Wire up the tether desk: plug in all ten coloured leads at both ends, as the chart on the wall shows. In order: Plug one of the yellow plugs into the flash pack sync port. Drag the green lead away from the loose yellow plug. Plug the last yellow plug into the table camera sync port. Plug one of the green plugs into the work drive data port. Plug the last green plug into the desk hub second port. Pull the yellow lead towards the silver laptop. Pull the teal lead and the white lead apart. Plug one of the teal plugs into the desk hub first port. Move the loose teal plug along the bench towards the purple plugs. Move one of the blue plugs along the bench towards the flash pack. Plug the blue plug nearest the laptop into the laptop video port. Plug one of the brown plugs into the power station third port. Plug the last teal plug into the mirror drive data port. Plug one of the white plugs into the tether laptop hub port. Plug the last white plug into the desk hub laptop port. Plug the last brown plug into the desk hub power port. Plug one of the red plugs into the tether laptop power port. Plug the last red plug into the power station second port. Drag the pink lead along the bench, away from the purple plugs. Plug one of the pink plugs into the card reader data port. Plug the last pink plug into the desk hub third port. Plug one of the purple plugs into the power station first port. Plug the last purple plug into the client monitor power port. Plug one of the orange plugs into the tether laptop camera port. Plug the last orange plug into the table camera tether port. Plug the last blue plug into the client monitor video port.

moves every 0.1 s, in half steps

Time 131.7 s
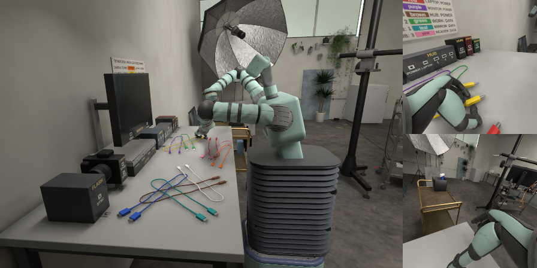C516 R523570649476587544588500548060t513489603i513589604m505536563e569500651 L498606596527582551588501452010t514477590i514444591m505464563e506541494

hold
Lt500498500i500505500
Li500505500
Lt500499500i501505500
Lt500498500i501505500
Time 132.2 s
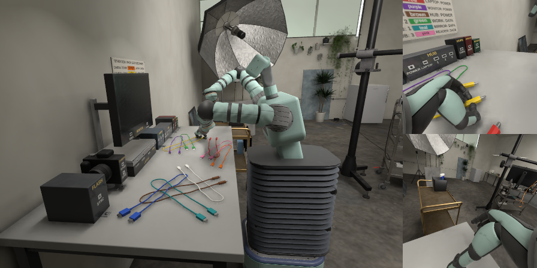C516 R523570649476587544588500548060t513489603i513589604m505536563e569500651 L498606596527582551588501452002t515472591i515451592m505464563e506541494

L501498498t500501500i500501500
Lt500497498i500503498m500500499
Lt500499499i500501499m500500499
Lt500501500i500499500m500500501
Li500498500m500500501
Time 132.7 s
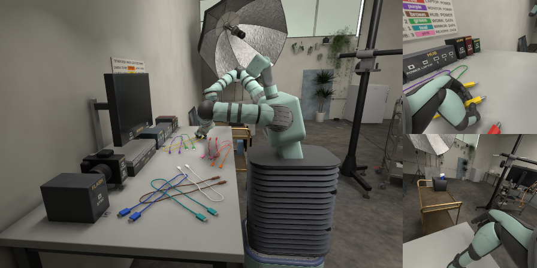C516 R523570649476587544588500548060t513489603i513589604m505536563e569500651 L498606596527582551588501452002t515473590i516452592m505464562e506541494

Lt500503501i500497500
Lt500503501i500496500
Lt499505501i499493500
Lt500503500
hold
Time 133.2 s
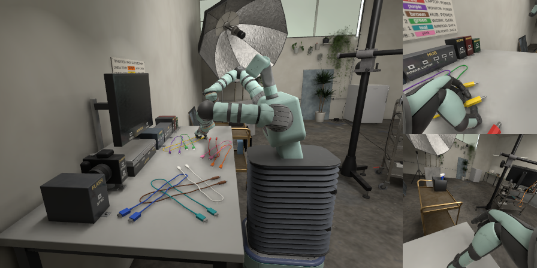C516 R523570649476587544588500548060t513489603i513589604m505536563e569500651 L498606596527582551588501452010t514477591i515445592m505464563e506541494

hold
hold
hold
L501482498
L501466496
L495454483
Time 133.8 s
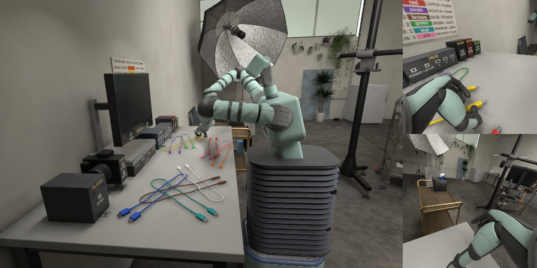C516 R523570649476587544588500548060t513489603i513589604m505536563e569500651 L498601595527582551588501452011t515478591i515443592m505464563e506538494

L487450468
L485462467500502500500
L488478472
L493488481
L497494488
